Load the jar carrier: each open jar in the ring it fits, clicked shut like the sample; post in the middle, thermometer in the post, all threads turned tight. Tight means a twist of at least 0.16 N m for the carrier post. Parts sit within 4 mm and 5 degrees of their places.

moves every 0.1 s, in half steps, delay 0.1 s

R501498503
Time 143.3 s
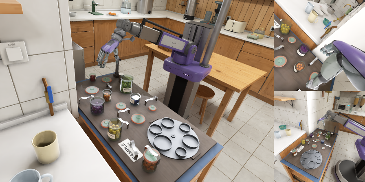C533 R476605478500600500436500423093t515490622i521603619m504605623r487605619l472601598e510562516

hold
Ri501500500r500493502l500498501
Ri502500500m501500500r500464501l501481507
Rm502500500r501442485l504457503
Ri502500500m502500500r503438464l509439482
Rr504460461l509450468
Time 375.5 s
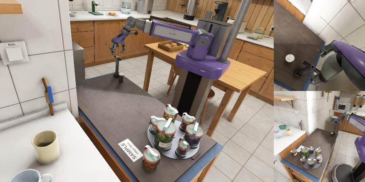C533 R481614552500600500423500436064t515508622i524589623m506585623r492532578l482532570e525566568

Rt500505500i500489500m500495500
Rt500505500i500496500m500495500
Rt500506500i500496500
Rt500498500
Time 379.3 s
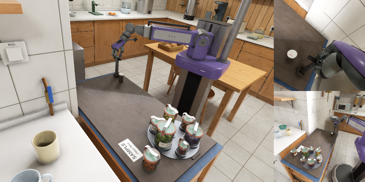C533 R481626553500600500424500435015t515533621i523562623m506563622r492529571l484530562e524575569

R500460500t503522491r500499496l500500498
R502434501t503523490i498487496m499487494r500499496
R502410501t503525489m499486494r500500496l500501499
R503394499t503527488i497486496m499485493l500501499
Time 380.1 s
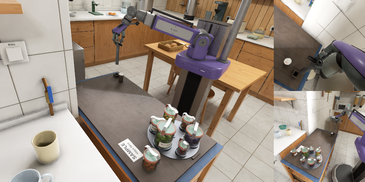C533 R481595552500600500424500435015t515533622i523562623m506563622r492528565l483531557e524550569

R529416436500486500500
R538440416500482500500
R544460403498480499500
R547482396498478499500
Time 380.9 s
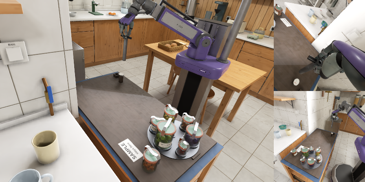C533 R496576519500600501442500419015t515533622i523562623m506563622r492528564l483531557e533535545

R549506397498478499500
R551506396498478499500
R552506399498478499500
R553508397498478499500
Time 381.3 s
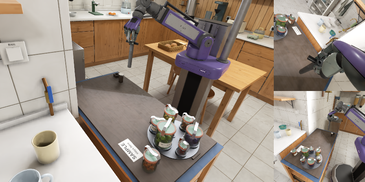C533 R506577497500600501455501411015t515533622i523562623m506563622r492528564l483531557e538536529

R555508398498478499500
R556506400497478501500
R560506402497478501500
R561506403498478499500
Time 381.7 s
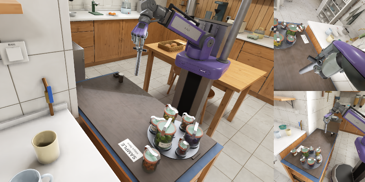C533 R518578475499600501470501405015t515533622i523562623m506563622r492528564l483531557e544537513

R561506403498478499500
R563506403498478499500
R565506404498478499500
R566506407496478498500
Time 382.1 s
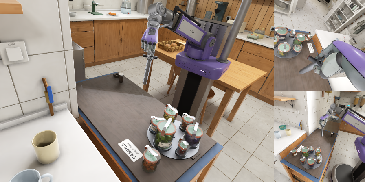C533 R531580455499600501485501401015t515533622i523562623m506563622r492528564l483531557e550538497

R568506408496478498500
R570506409498478499500
R570508409498478499500
R569514410498478499500
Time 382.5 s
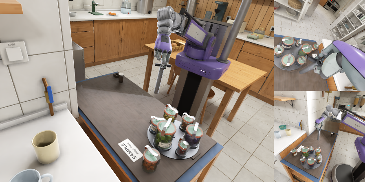C533 R545581435499600501501501400015t515533622i523562623m506563622r492528564l483531557e557539480

R569520410498478499500
R564536417498480499500
R560554422498480499500
R549574434498484499500
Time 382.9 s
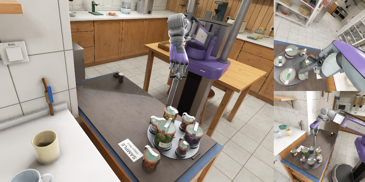C533 R559586417499600501516501401015t515533622i523562623m506563622r492528564l483531557e564542463

R537588451498488499500
R526598468498492499500
R515598481498494499500
R508580493
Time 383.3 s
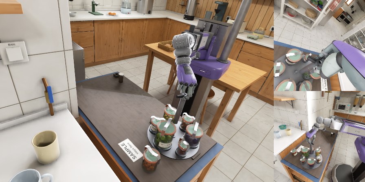C533 R567603405500600501525501403015t515533622i523562623m506563622r492528564l483531557e569557453

R503554499
R501526503
hold
hold
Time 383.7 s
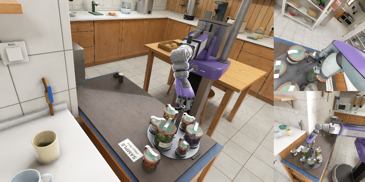C533 R569616404500600501527500404015t515533622i523562623m506563622r492528564l483531557e569567452

hold
hold
hold
R500498504
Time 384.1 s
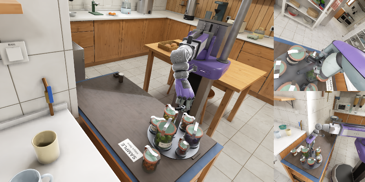C533 R569616404500600500527500404015t515533622i523562623m506563622r492528564l483531557e570567452

hold
R498496504
hold
hold
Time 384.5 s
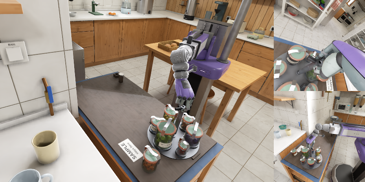C533 R569616404500600500527500404015t515533622i523562623m506563622r492528564l483531557e570568452

hold
R503508503
R505520502
R505522502
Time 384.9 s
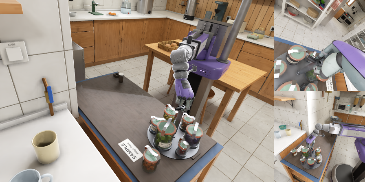C533 R569617404500600500527500404015t515533622i523562623m506563622r492528564l483531557e570568452

R501518503
R498510504
R498506504t503526488m499485493r500501498
hold
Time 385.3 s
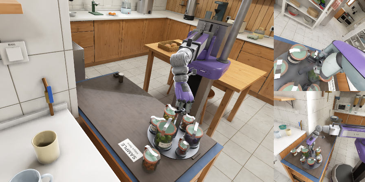C533 R569621404500600500527500404014t515533622i523562623m506563622r492528564l483531557e570571452

hold
R499506502500544500500
R498506504500586500500
R500506504499606502500
R499504502499608502500
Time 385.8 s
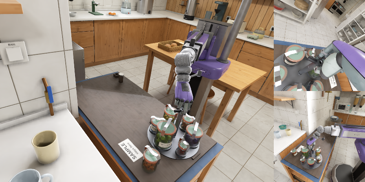C533 R569621404500600501497501400014t514533621i523561623m506563622r492529564l483531557e577571455

R500500500499610502500
R500500500501610503500t507526488i499489496
R499500502501610503500
R501500503499604502500
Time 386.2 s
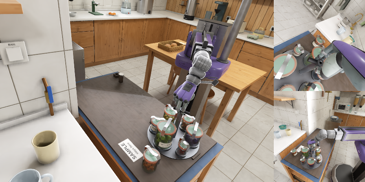C533 R569621404501600500428501430014t512533621i523560622m506564622r492529564l483531557e593571450

R501494503499568502500
R501488503
Rt506524489m499483492
hold
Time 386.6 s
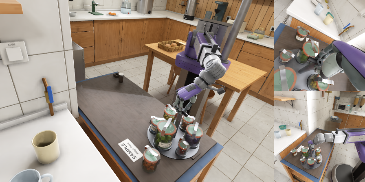C533 R569621404500600500404500473014t514534621i524561622m506564623r492529564l483531557e600571440

R501490503
hold
hold
R498494504t502513496i499493499m500491497r500500499
R496496505t499500500i500501500m501500500r500500501l501500500
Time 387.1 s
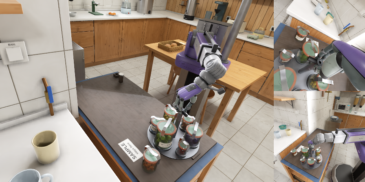C533 R569621404500600500404500473014t515534621i524561622m505564623r492529564l483531557e600571440

Rt500499500m500501500r499500500l499500500
R497498503r500500499l499500500
Rt500500499i500502500m499501500r500500499l500500501
R498498499t500500499i500501499l501500500
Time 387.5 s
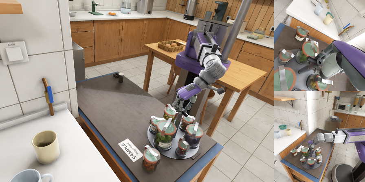C533 R569621404500600500404500473018t515531622i524562623m505565623r492529564l482531556e600571440

R497498483t500496499i500506500m500505500r500500501l501500501
R491498465t500490500i500510500m501509500r500501507l501500506
R477498459t500486500i500513500m501511500r500501506l500500509
R463498466t501484500i500514500m501512500r500500507l500501510
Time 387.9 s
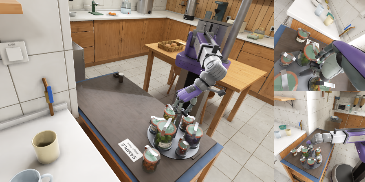C533 R568621399500600500404500473033t514523622i524570623m506572623r492529568l482531560e599571436

R449500481t502485499i499513500m500512500r499501507l500501505
R445500501t502485498i499513500m500512500r499502506l500502504
R448498523t502487498i500510500m500509500r499502504l500501502
R459498538i500505500r500501502l500501502
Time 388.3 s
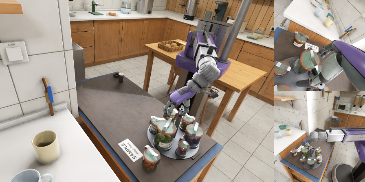C533 R558621396500600500404500473070t518501620i524587623m506587623r491531576l482532567e591571431

R476498548t497498500i500501500m500501500r500500501l500500503
R493498554t492501501r500500501
R516498553t487502502
R531502547t474499502
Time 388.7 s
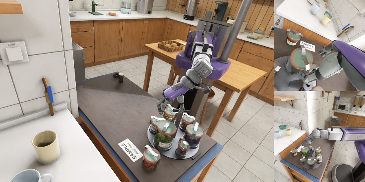C533 R553621403500600499403500475067t539507619i524589623m506589623r491531578l482532570e587571438

R548504530t469490501
R557508510t467480501
R552508482t482480498
R536502464t492490497
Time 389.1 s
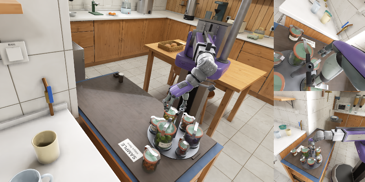C533 R562621407500600500404500474069t507505621i524589623m506589623r491531578l482532570e593571443

R514500454t499495498
R497498453500500500500t504499499
R474498460t507500501
R460498471t509500501
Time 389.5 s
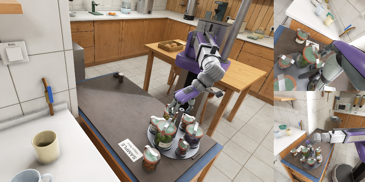C533 R565621398500600500404500473076t503498618i524589623m506589623r491531578l482532570e597572435

R450498489t508500501
R449498506t506501500
R455498526t504501500
R468500542t502501500
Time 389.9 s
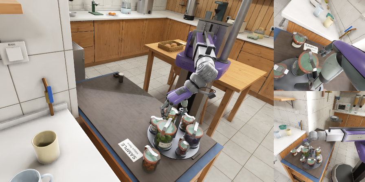C533 R555621396500600500404500473078t515496619i524589623m506589623r491531578l482532570e589571431

R485500553
R505500557t491501500
R527502552
R545504540t485491498
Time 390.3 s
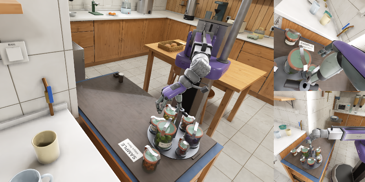C533 R552621405501600500403501475068t521506620i524589623m506589623r491531578l482532570e586571439

R552502517t492494499
R552500497t495497500
R541500477t499498500
R530500463
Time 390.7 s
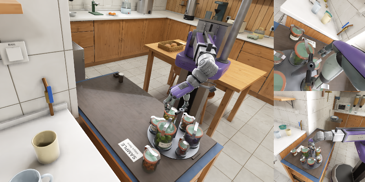C533 R563622407500600500404500473074t509500619i524589623m506589623r491531578l482532570e594572443

R511500452t503498500
R493498453t504498500
R472498459t505499500
R460498473t505499500
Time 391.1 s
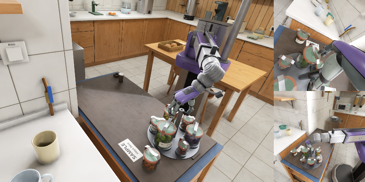C533 R564622397500600500404500473076t511498619i524589623m506589623r491531578l482532570e596572434

R450498493t504500500
R449498512t503500500
R456498530
R470498543
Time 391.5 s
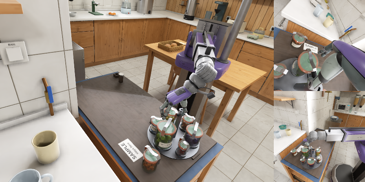C533 R554622396500600500404500473078t518496619i524589623m506589623r491531578l482532570e588572431

R490498552t495502500
R509500557
R530502551t486496500
R547504537t486491498
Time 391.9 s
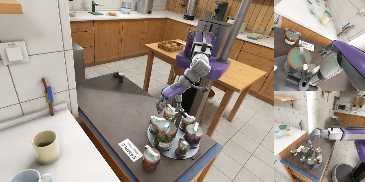C533 R553621406501600500403501474069t519505620i524589623m506589623r491531578l482532570e586571439

R553502513t494496500
R550500492t497499500
R541500472t501500501
R527500460t502499500
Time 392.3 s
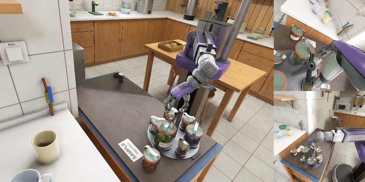C533 R563622407500600500404500473072t510502620i524589623m506589623r491531578l482532570e594572443

R508498453t503498500
R488498453t504498500
R469498462t505499500
R456498476
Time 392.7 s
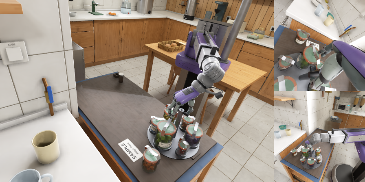C533 R564622397500600500404500473074t511500620i524589623m506589623r491531578l482532570e596572434

R449498497t504500500
R451498515
R459500532
R473500545
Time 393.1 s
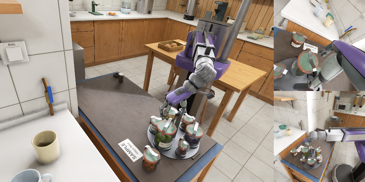C533 R554622397500600500404500473076t518498620i524589623m506589623r491531578l482532570e588572431

R493500554t495501500
R512500556
R533502548
R544502533t489491499
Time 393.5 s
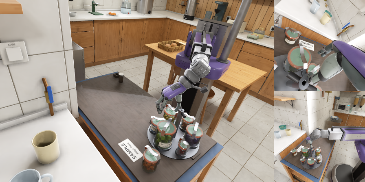C533 R553622406501600500403501474070t518505620i524589623m506589623r491531578l482532570e586572440

R532502517t494496500
Rt496499500
hold
R499498502t501499500
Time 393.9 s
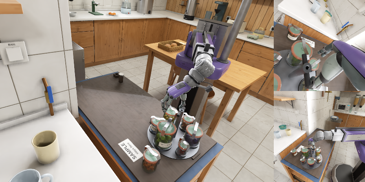C533 R559622409500600500404500473073t510501620i524589623m506589623r491531578l482532570e592573444

Rt502499500
Rt503499500
Rt503498500
Rt504498500
hold
Rt504499500
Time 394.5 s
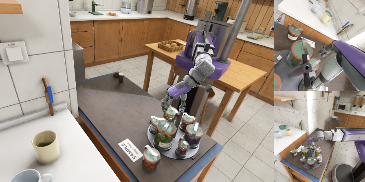C533 R559622409500600500404500473074t512500620i524589623m506589623r491531578l482532570e592572444

Rt504499500
hold
Rt504499500
hold
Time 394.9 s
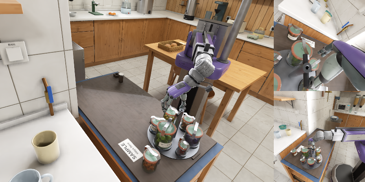C533 R559622409500600500404500473074t514500620i524589623m506589623r491531578l482532570e592572444

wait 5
Rt502499500
hold
hold
hold
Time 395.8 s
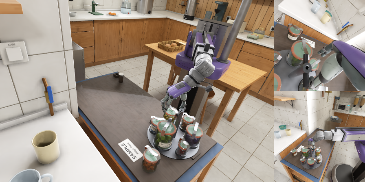C533 R559622409500600500404500473075t515499620i524589623m506589623r491531578l482532570e592572444

hold
hold
Rt501500500
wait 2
R500498500
R503498499
R508498497
R513500495t502499500
R514500493
